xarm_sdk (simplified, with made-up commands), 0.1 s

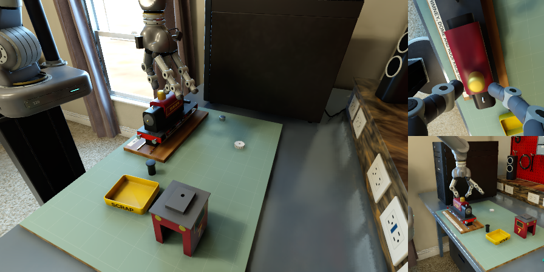R 466 214 208, 0 0 -100, 99 -17 0, 34, tips 0 -30 176, 30 123 159, 0 28 178, -30 124 157. Base. Camera 938 -273 456, -44 71 -55, 84 54 2
arm.set_servo_cartesian([466.2, 214.4, 207.7, -179.9, 0.1, 80.2])
arm.set_gripper_position(192)
arm.move_thumb(0.0, -29.9, 175.7)
arm.move_index(30.3, 122.8, 158.7)
arm.move_middle(0.0, 27.8, 177.8)
arm.move_ring(-30.3, 124.1, 157.2)
base.move(0.0, 0.0, 0.0)

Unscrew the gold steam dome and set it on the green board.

arm.set_servo_cartesian([466.0, 214.6, 207.7, -179.9, 0.1, 56.0])
arm.set_gripper_position(194)
arm.move_thumb(0.0, -29.5, 175.4)
arm.move_index(30.3, 124.5, 157.3)
arm.move_middle(0.0, 28.0, 177.8)
arm.move_ring(-30.3, 124.3, 157.4)
base.move(0.1, 0.0, 0.0)
